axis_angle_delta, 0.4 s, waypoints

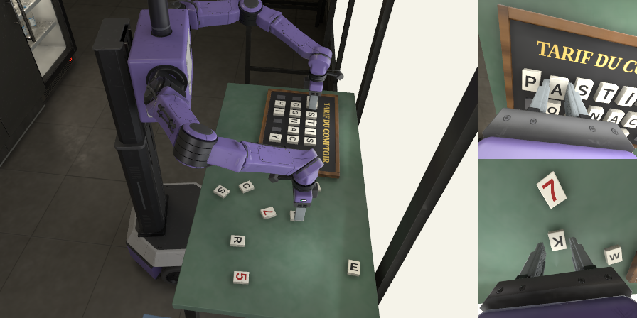R 468 -453 862, 0 1 -100, 9 100 1, 48. L 606 80 862, 0 0 -100, -20 -98 0, 32. Base. Camera 236 -1225 1896, 4 70 -72, 100 -5 1

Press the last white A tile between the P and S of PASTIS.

right position: 0.0 0.0 0.0; rotation: -0.27 -0.33 -0.91 0.1
left position: 0.0 0.0 -1.2; gripper: 0.0
base: 0.0 0.0 0.0
